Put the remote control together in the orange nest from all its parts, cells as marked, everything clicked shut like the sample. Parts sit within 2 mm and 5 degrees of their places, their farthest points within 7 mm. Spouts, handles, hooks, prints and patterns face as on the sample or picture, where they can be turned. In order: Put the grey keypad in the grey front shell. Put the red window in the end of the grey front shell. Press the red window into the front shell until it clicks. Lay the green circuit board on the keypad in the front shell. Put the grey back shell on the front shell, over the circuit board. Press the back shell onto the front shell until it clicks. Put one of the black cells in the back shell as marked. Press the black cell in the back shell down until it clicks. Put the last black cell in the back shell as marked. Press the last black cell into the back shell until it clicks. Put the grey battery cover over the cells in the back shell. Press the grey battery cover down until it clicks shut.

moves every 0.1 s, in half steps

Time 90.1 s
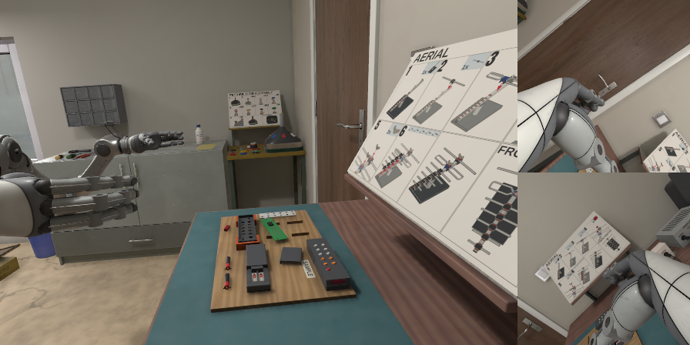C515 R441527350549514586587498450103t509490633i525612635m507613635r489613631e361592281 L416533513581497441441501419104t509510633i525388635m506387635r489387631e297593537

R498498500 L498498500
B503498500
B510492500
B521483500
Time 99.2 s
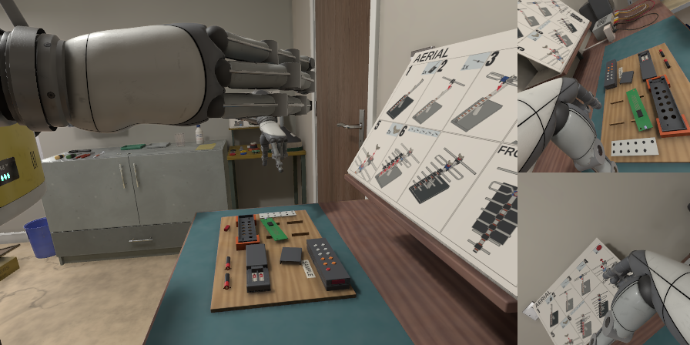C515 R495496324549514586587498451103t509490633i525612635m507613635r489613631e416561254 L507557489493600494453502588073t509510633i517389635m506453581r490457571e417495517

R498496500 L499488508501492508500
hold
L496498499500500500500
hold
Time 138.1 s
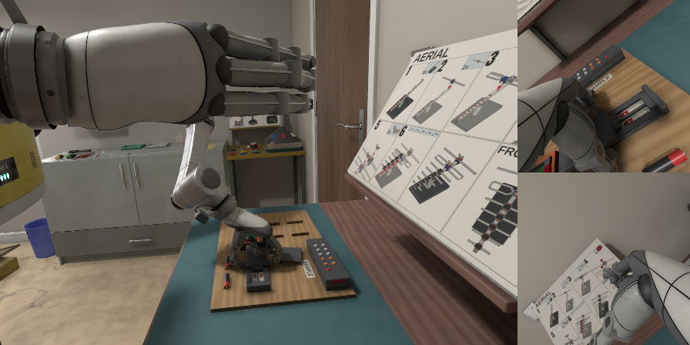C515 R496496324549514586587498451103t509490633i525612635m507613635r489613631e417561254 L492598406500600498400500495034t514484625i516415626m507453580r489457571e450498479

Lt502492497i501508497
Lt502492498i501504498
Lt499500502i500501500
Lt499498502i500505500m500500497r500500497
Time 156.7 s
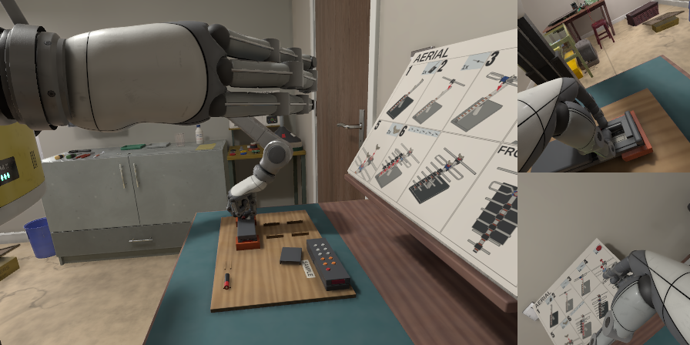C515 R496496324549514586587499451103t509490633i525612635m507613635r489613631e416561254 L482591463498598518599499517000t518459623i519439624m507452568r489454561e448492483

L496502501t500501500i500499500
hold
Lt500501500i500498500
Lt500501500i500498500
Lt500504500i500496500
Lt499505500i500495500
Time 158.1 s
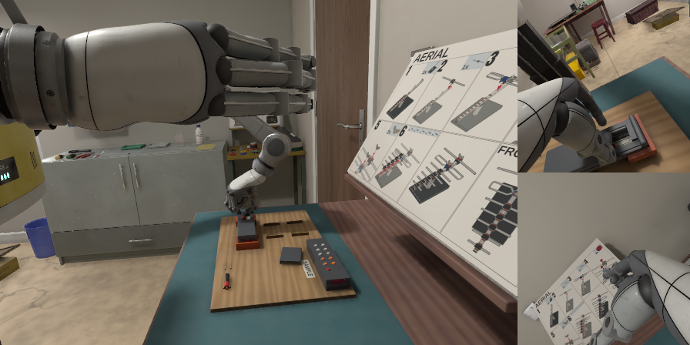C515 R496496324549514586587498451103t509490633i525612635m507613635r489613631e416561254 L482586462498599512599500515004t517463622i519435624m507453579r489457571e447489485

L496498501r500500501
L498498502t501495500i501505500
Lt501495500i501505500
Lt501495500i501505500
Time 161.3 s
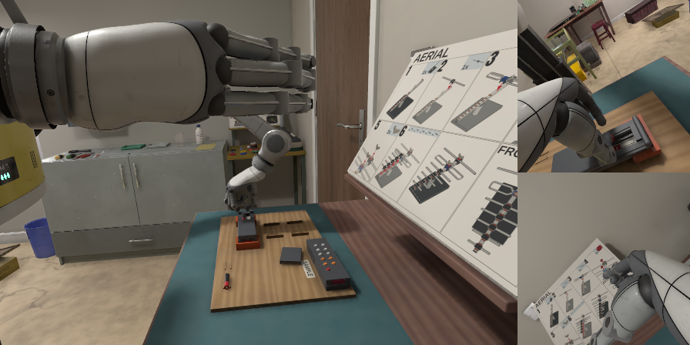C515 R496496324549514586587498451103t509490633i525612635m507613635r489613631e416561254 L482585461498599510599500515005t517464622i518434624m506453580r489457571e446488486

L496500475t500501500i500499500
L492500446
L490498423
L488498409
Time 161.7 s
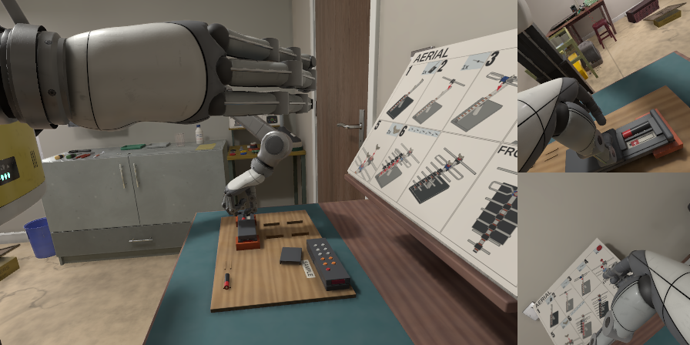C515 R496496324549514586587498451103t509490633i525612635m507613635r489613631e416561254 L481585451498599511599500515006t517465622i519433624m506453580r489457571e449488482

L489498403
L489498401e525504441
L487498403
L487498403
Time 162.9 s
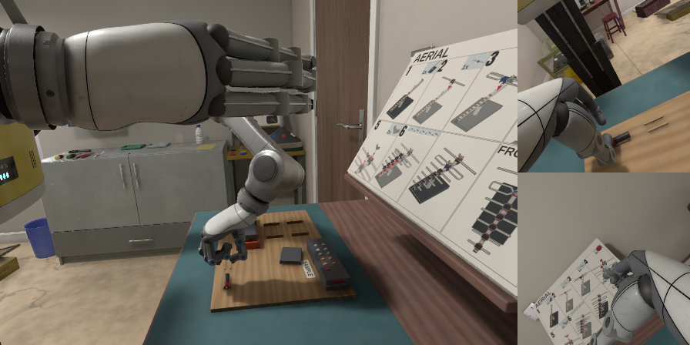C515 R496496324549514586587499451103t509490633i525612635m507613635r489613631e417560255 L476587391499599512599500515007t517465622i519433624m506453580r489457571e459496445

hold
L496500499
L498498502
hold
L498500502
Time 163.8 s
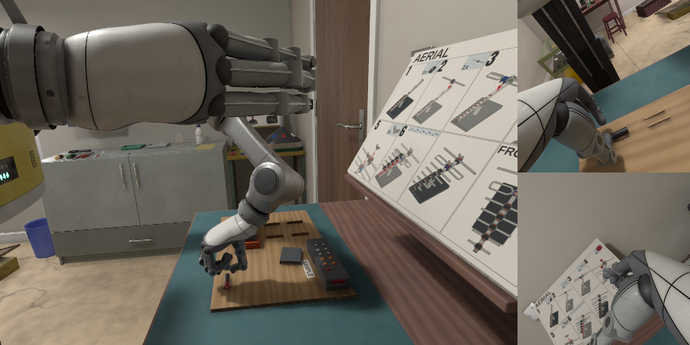C515 R496496324549514586587499451103t509490633i525612635m507613635r489613631e416560255 L476593392498599511599501515007t517465622i519433624m506453580r489457571e459501444

L495528505
L496522501
L498512500
L498504502
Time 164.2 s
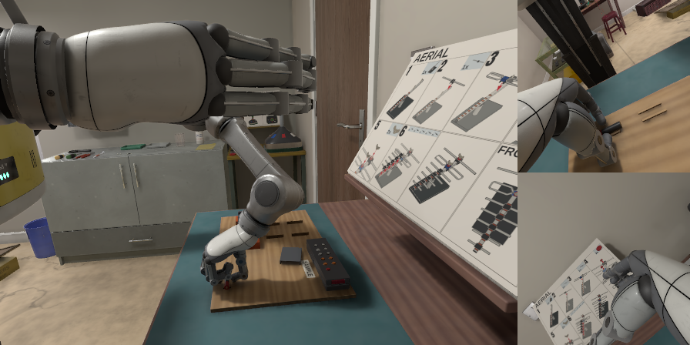C515 R496496324549514586587499451103t509490633i525612635m507613635r489613631e416560255 L476598392498599511599500515007t517465622i519433624m506453580r489457571e459504443

L498500502
Lt500498500i500502500
L496498501t501495500i500505500
hold
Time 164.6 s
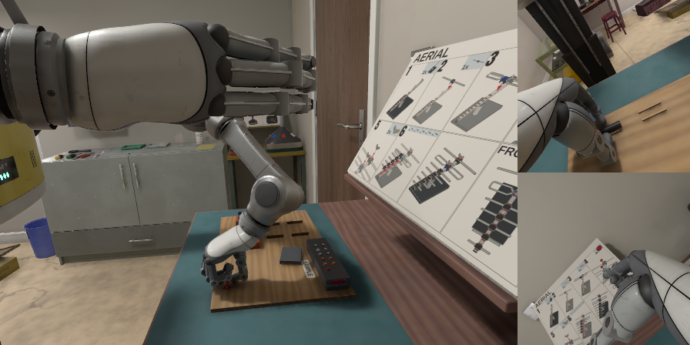C515 R496496324549514586587499451103t509490633i525612635m507613635r489613631e416560255 L476598392498599511599500515004t517464622i519434624m506453580r489457571e459505443

Lt501495500i501505500
Lt501495500i501505500
Lt501495500i501505500
Lt500499499i500501499
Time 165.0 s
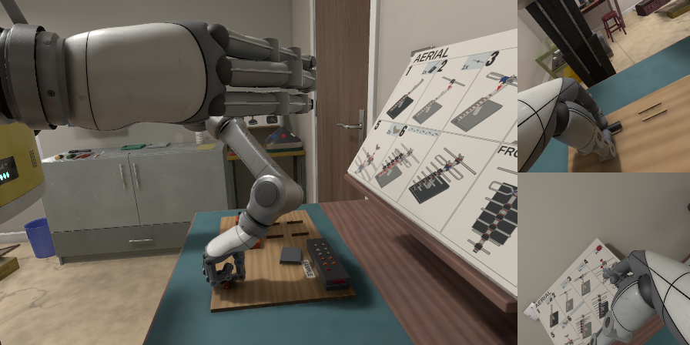C515 R496496324549514586587499451103t509490633i525612635m507613635r489613631e416560255 L476598392498599511599500515000t518459623i519439625m506453580r489457571e459504443

Lt500496498i500504497m500500499r500500499
Lt501493497i501507496m500500497r500500497
Lt501491497i501508496
Lt501491497m500500497r500500497
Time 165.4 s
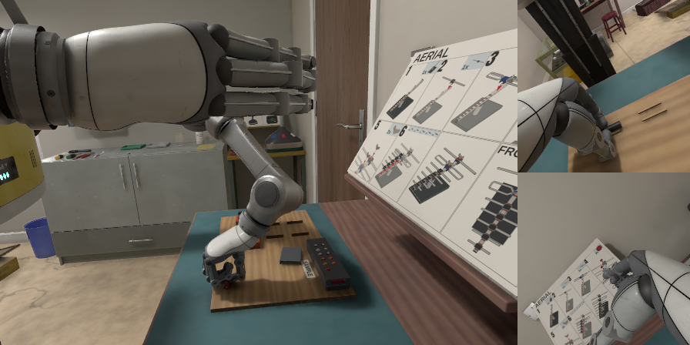C515 R496496324549514586587499451103t509490633i525612635m507613635r489613631e416561255 L476598392498599511599500515000t518459623i519439624m506453578r489457569e459504443

L498496502t501491497m500500497r500500497
L498488502t501491496m500500497r500500497
L498472502t501491496m500500497r500500497
L496458501t501491496m500500497r500499497e504470501
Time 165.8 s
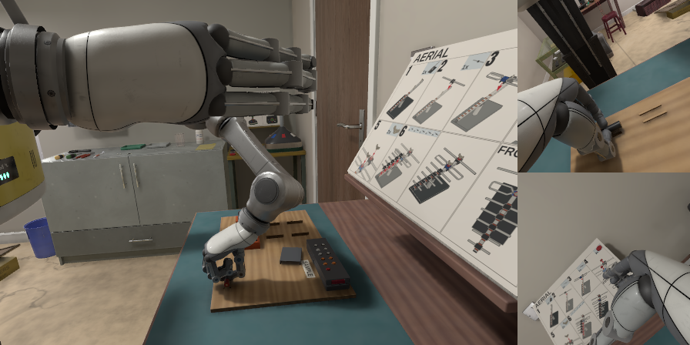C515 R496496324549514586587499451103t509490633i525612635m507613635r489613631e416561255 L476596392498599511599500515000t518459623i519439624m507453574r489457565e459502444

L496454501e502464502
L497460504t501491496m500500497r500499497
L498472502
L498486502t501491497m500500497r500499498
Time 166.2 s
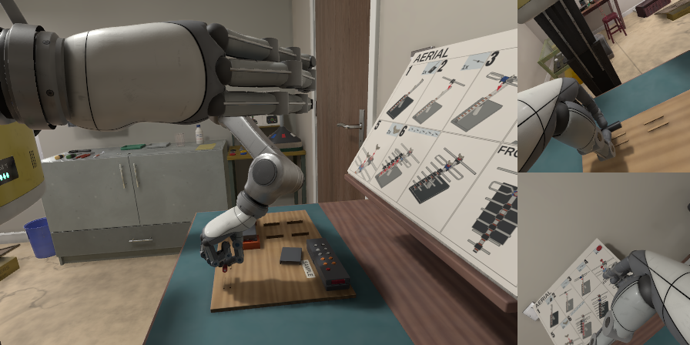C515 R496496324549514586587498451103t509490633i525612635m507613635r489613631e417561255 L476588392498599511599500515000t518459623i519439624m507453571r489455562e459496445

hold
Lt501491497m500499498r500499499
hold
hold
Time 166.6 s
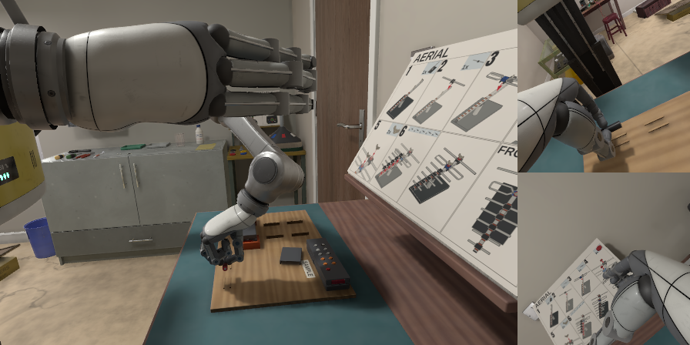C515 R496496324549514586587499451103t509490633i525612635m507613635r489613631e417561255 L476587392498599511599500515000t518459623i519439624m507452568r489454561e459495445

L500492526
L506486554497502504500
L510486578495502507500t501491496r500499499
L514490595495502507500
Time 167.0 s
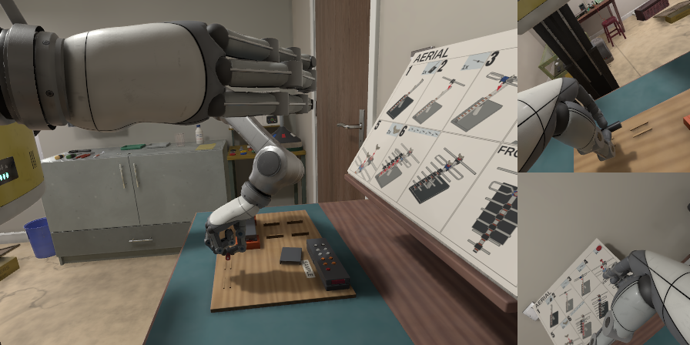C515 R496496324549514586587499451103t509490633i525612635m507613635r489613631e417561255 L477585402495599509599503514000t518459623i519439624m507452568r489454560e458494453

L515492601497502508500
L513494601496502510500t500491496
L513496599496502510500t500491496
L515496599497502508500t500491496
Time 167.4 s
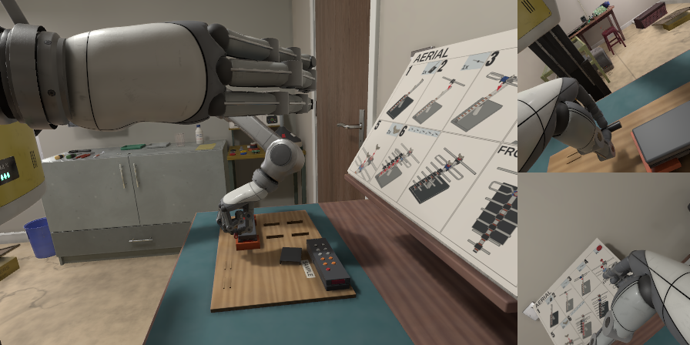C515 R496496324549514586587498451103t509490633i525612635m507613635r489613631e416561255 L480584424489599505599510513000t518459623i519439624m507452568r489453560e455495466

L515498601497502508500t500491496
L515500601497502508500t500491496
L512502603497502508500t500491496e492516523
L513504599497502508500t500491496
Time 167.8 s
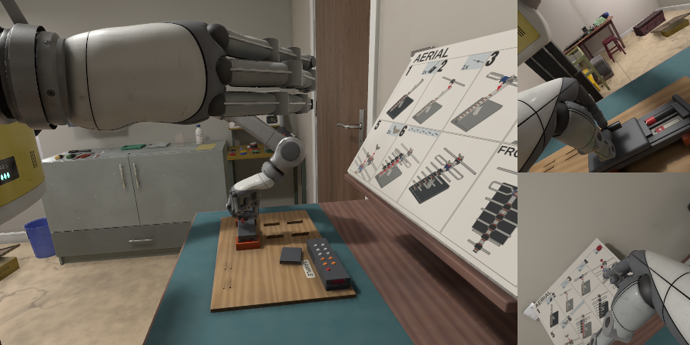C515 R496496324549514586587498451103t509490633i525612635m507613635r489613631e416561254 L484584446483599502598517511000t518459623i519439624m507452568r489453560e452497475

L513506587497502506500t500491497
L509508570499502506500t500491497
L505510547t500491496
L500512526500502502500t500491496
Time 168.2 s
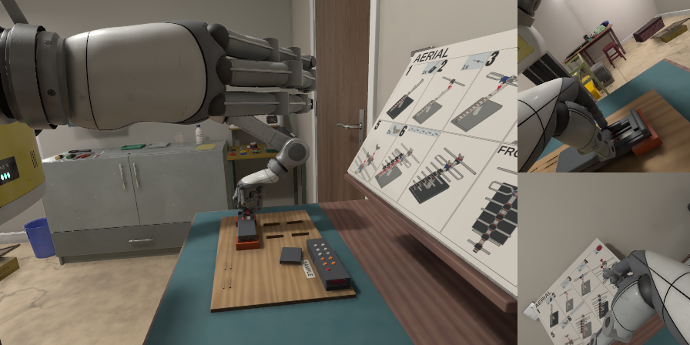C515 R496496324549514586587499451103t509490633i525612635m507613635r489613631e416561254 L486586462479598500597521510000t518459623i519439624m507452568r489453560e451502477

L498508510500502500500t500491496
L498500502t500491496
Lt500491496
Lt500491496
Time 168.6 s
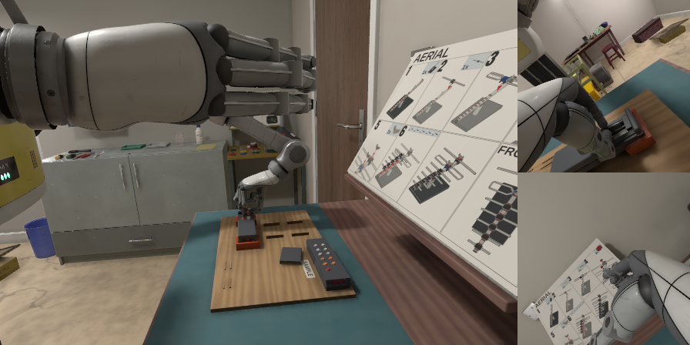C515 R496496324549514586587499451103t509490633i525612635m507613635r489613631e416561254 L486587463478598500597522509000t518459623i519439624m507452568r489453560e451503477

L498498502502502500500t500491496
L498498502504514501500t500491496
L498498502506524503500t500491496
L498500500506518503500t500491497
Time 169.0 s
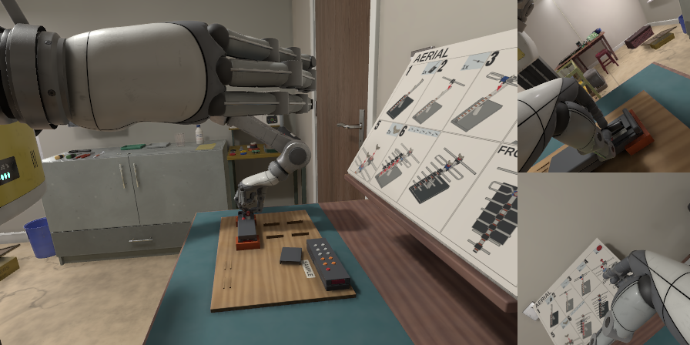C515 R496496324549514586587498451103t509490633i525612635m507613635r489613631e416561254 L486587463477597504597523500000t518459623i519439624m507452568r489453560e452502474

L498502500t500491497
L495502503t500491496i501507497
L495502505502500498500t500491496
L496504501512500500500t500491496
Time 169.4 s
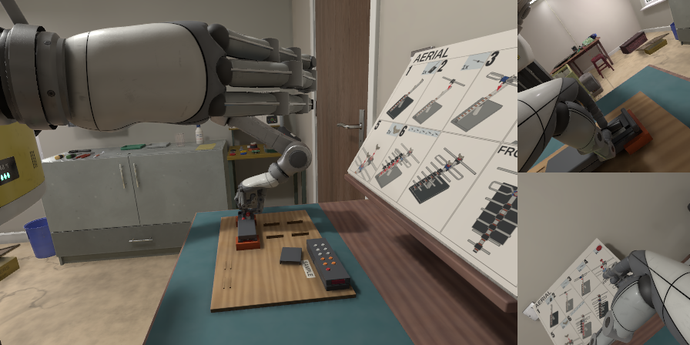C515 R496496324549514586587499451103t509490633i525612635m507613635r489613631e416561255 L486588464477597507597523498000t518459623i519439624m507452568r489453560e453503473

L497506495522500501500t500491496
L497508495518500501500t500491496
L498508498t500493497i501506497
Lt500498499i500502499
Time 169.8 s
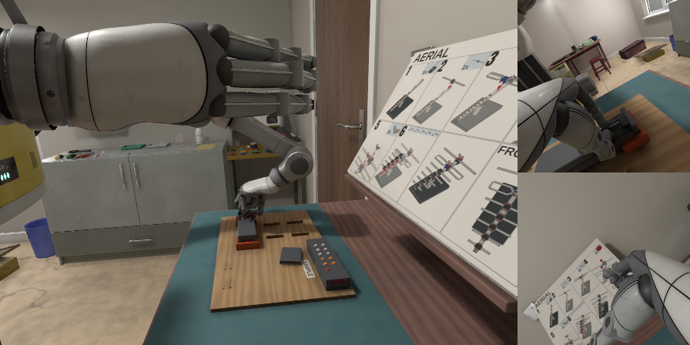C515 R496496324549514586587499451103t509490633i525612635m507613635r489613631e416561254 L487589463477596518597524501000t518459622i519439624m507452568r489453560e454505468

Lt500501500i500499500
hold
L496498501t500501500i500498500
Lt500502500i500498500m500500501r500501501
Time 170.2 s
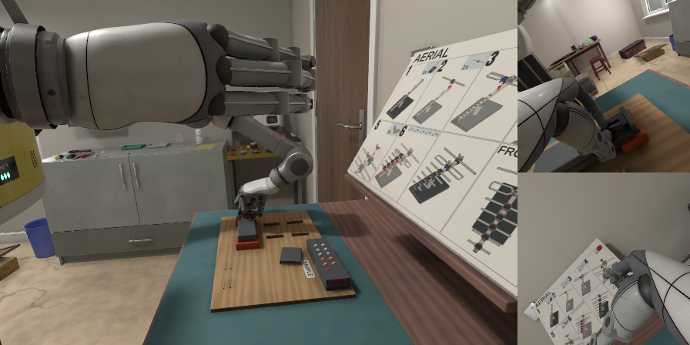C515 R496496324549514586587498451103t509490633i525612635m507613635r489613631e416561254 L486590463477596518597524501000t518460622i519437624m507452568r489453560e454505468

Lt499504500i499497500m500501506r500502505
Li500498500r500503508
Lm500500507r500502508
Lr500501506
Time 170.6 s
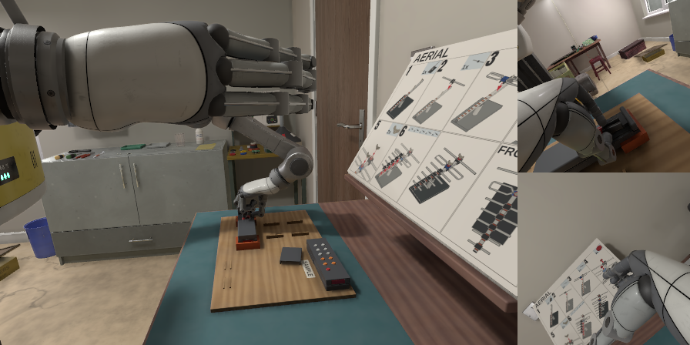C515 R496496324549514586587499451103t509490633i525612635m507613635r489613631e416561254 L486590463477596518597524501004t517464622i519435624m507453574r489456567e454505468

Lm500499504r500500504
L496490501
L496482501499498496500m500500502
L492484501494484473500m500500502
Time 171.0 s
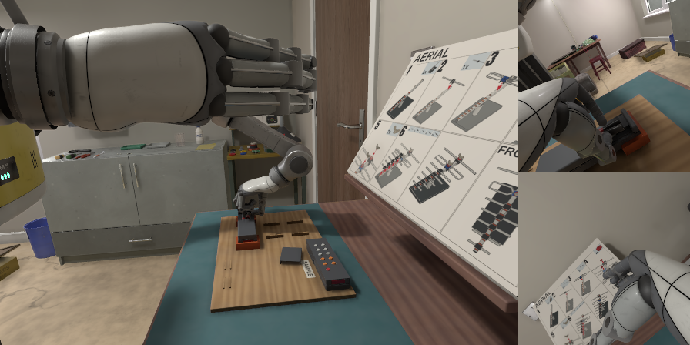C515 R496496324549514586587499451103t509490633i525612635m507613635r489613631e416561254 L486588463478596518597522501005t517464622i519435624m507452578r489456571e454503470

L486488496489472452500t500498500i500502500m500501502
L486486498489478464500t501495500i500506500
L492490499494490487500t501495500
L498496498t501495500i501506500
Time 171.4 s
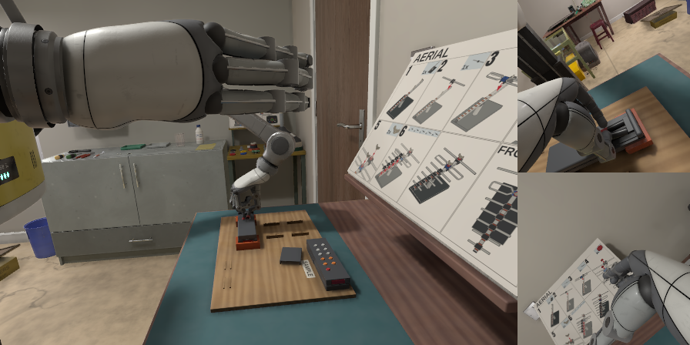C515 R495496325549514586587498451103t509490633i525612635m507613635r489613631e416561254 L485586462499599511599499514000t518460623i519439624m507453580r489456571e447492484

Lt501495500i501506499
Lt501495500
Lt500497499i500504498
Lt500496498i500504498m500500497r500500497
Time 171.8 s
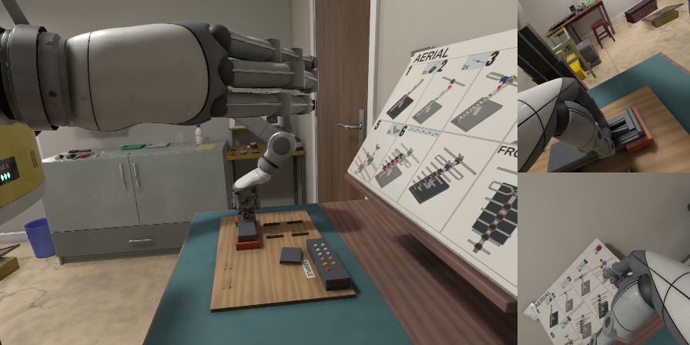C515 R496496324549514586587499451103t509490633i525612635m507613635r489613631e416561254 L486586462499599511599500515000t519456623i520443624m507453580r489456571e447492484

hold
Lm500500497r500500497
L496498501t500497499m500500497r500499497
hold
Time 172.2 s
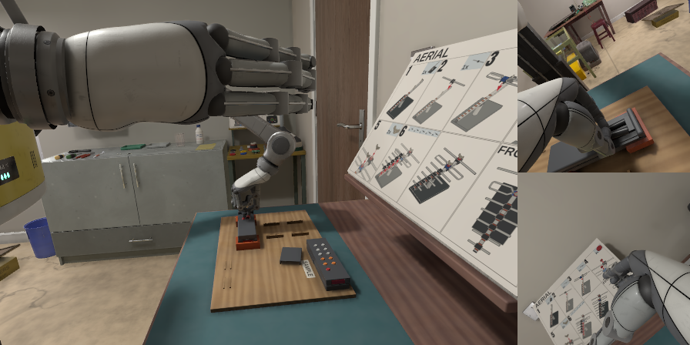C515 R496496324549514586587499451103t509490633i525612635m507613635r489613631e416561254 L486586462499599511599500515000t519456622i519443624m507453576r489456567e447491485

Lm500499498
Lr500500499
Lm500500499
L497504504i501503499
L498512510e503510494
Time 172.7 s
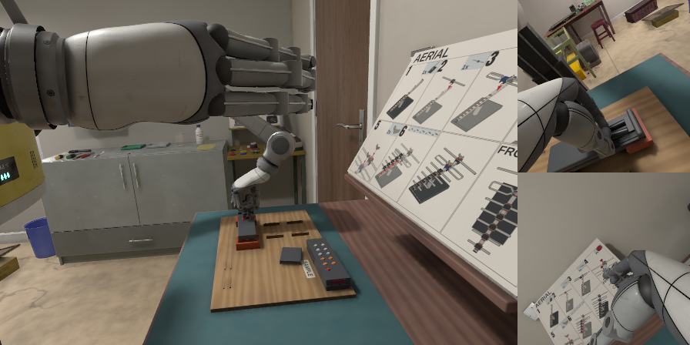C515 R496496324549514586587498451103t509490633i525612635m507613635r489613631e416561254 L485586462499599511599500515000t519456622i520443624m507453574r489456565e447492485

L498518510t501498499e505514491
L499516506i500502498
L497516504
L496518501
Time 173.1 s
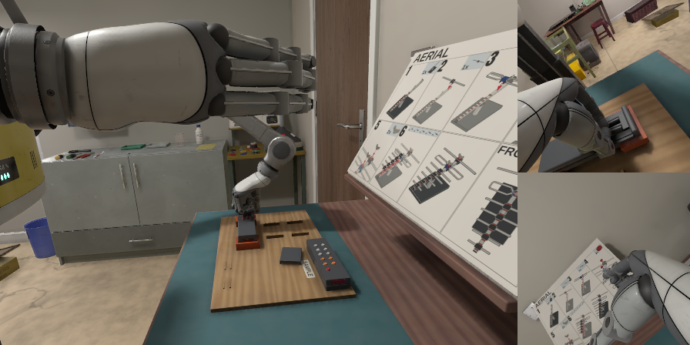C515 R496496324549514586587499451103t509490633i525612635m507613635r489613631e416561254 L486590463498599511599500515000t519456621i520443623m507453574r489456565e448494484

L498520502t501496499i501505498
L500524502m500500501r500500501
L500524502
L499524504
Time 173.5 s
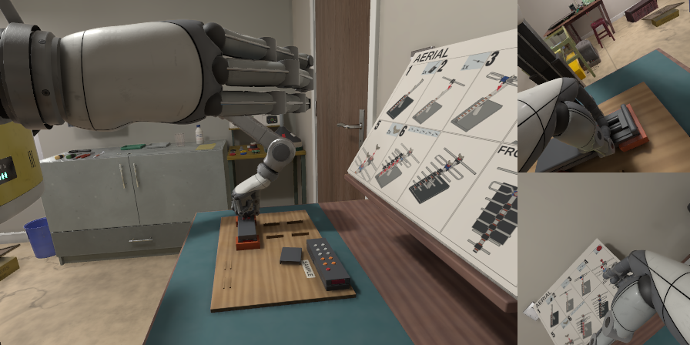C515 R495496324549513586587498451103t509490633i525612635m507613635r489613631e416561255 L485591463499599511599500515000t519455620i520443622m507453574r489456566e448495483

L499526504t500496500i500506499
hold
L499518504
L500506502
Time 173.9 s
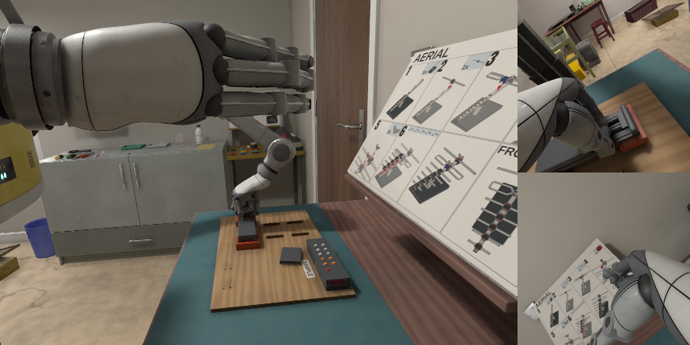C515 R495496324549514586587498451103t509490633i525612635m507613635r489613631e417561255 L485591463498599511599500515000t519455620i520443622m507453575r489456566e448495483

L500494502t500497501i501505500m500500501r500500501
L498486502t499502501i500499500m500500502r500501502
L498476498t498508501i499494500m500501504r500501504
L497468491t499509500i499492500r500501504
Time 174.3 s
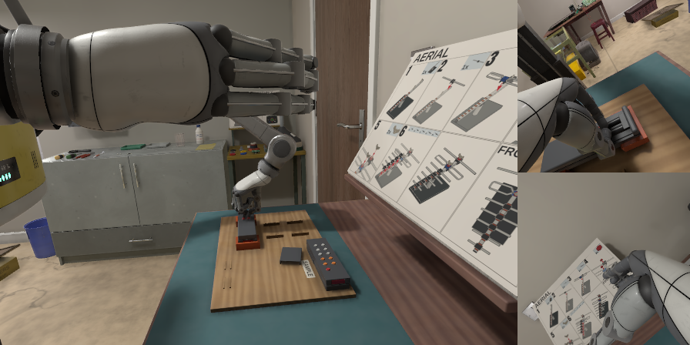C515 R496496324549514586587499451103t509490633i525612635m507613635r489613631e417561254 L486588463499599511599500515000t518459622i519439623m507454578r489457569e448493484

L496472489m500500502
L497484493m499499502
L498494498
hold
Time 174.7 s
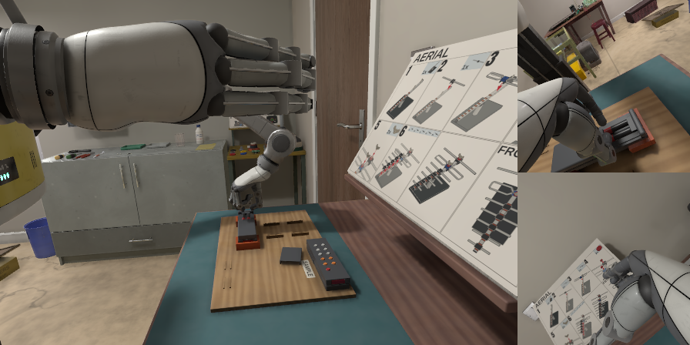C515 R496496324549514586587499451103t509490633i525612635m507613635r489613631e416561254 L486585461499599511599500515005t517464622i519434624m506453580r489457571e447490484

hold
hold
hold
L508498485496484497500t499504500i499496500
L523498467495468495500t499505500i499495499
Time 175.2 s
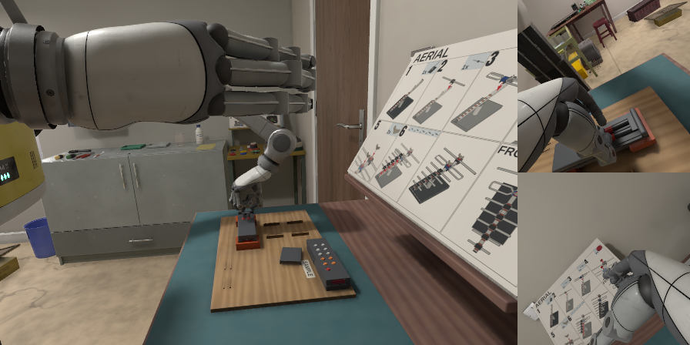C515 R496496324549514586587498451103t509490633i525612635m507613635r489613631e416561254 L487585460499600510598499520006t517465622i519434624m506453580r489457571e447491484

L534498453493456495500i499496500
L539498441491446495500
L542498436490442496500
L544500436488440500500
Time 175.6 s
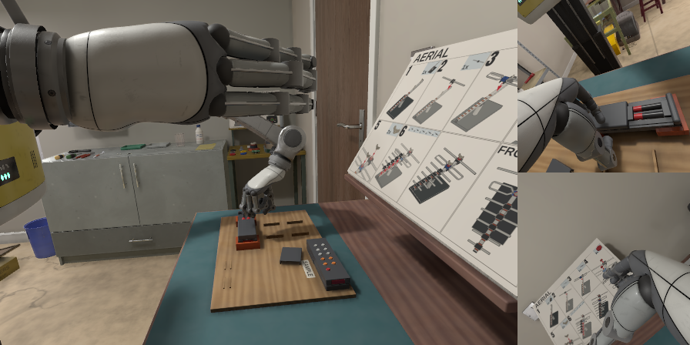C515 R496496324549514586587499451103t509490633i525612635m507613635r489613631e416561254 L496584448499600504584499555012t516469622i518430624m506453580r489457571e449497482

L544500438489442504500
L544502436491442507500
L546502436493440509500
L544502438492442511500e507534469
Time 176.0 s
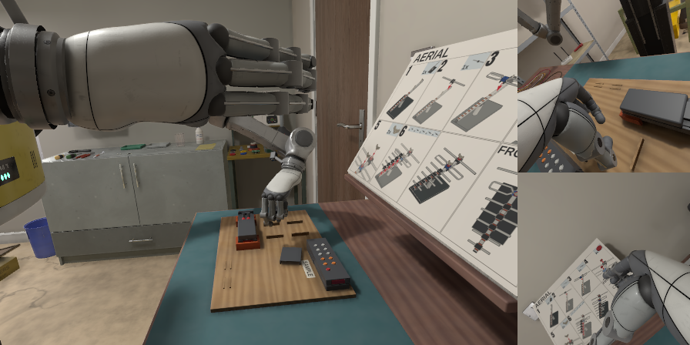C515 R496496324549514586587499451103t509490633i525612635m507613635r489613631e416561254 L506585433493600496552507585012t516469622i518430624m506453580r489457571e451506477

L539504443495448509500
L531508454497456508500
L521508469497468506500
L511508481497482504500
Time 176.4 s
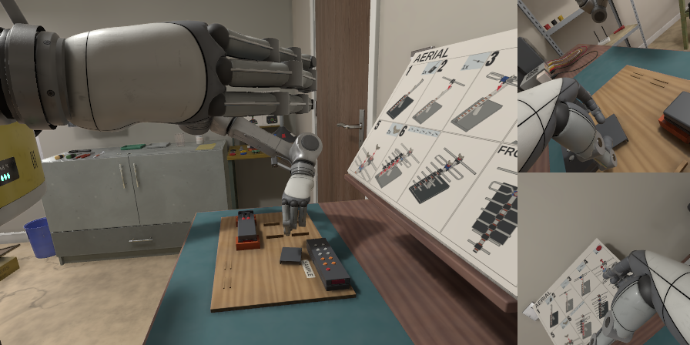C515 R496496324549514586587499451103t509490633i525612635m507613635r489613631e417561254 L514586423487599490521512597012t516469622i518430624m506453580r489457571e452511472

L503504492500492500500
hold
hold
hold
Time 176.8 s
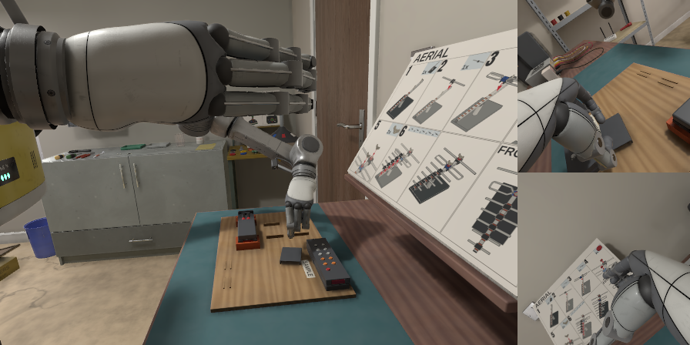C515 R496496324549514586587498451103t509490633i525612635m507613635r489613631e417561254 L515587422487599490517512598012t516469622i518430624m506453580r489457571e452511471

L496514501
L496530501
L496536501
L498532502
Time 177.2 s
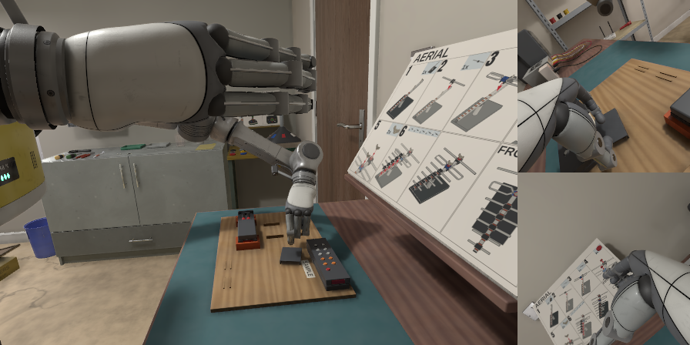C515 R496496324549514586587499451103t509490633i525612635m507613635r489613631e417561254 L515593422487599490517512598012t516469622i518430624m506453580r489457571e452516469

L496526501
L494518499
L496510501
L496504501
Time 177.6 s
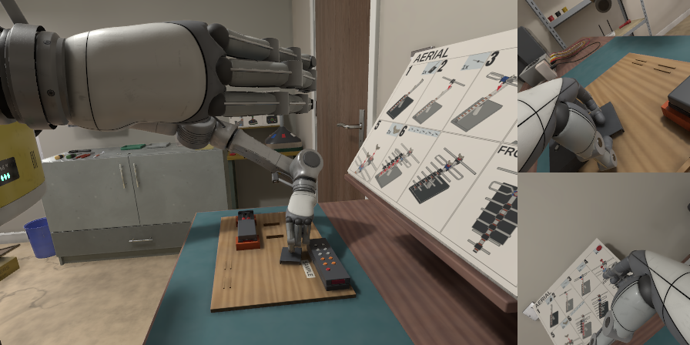C515 R496496324549514586587498451103t509490633i525612635m507613635r489613631e417561254 L515597422487599490517512598012t516469622i518430624m506453580r489457571e452520467

L492502497i500499500
L491502491
L488502484
L486500475i499498501
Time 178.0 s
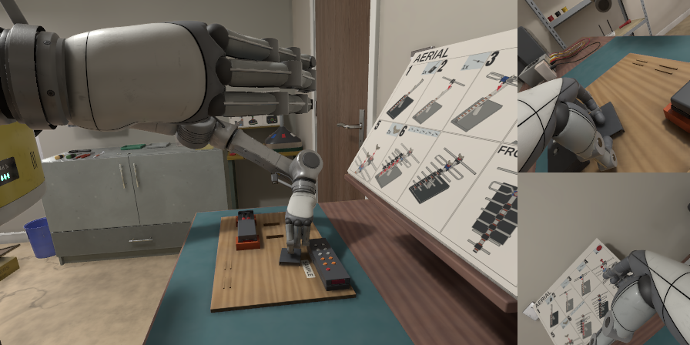C515 R496496324549514586587498451103t509490633i525612635m507613635r489613631e417561254 L514597420488599490517512598012t516469622i518430623m506453580r489457571e452519467

L484500473
L484500473
L486500474i499497502
L486500474
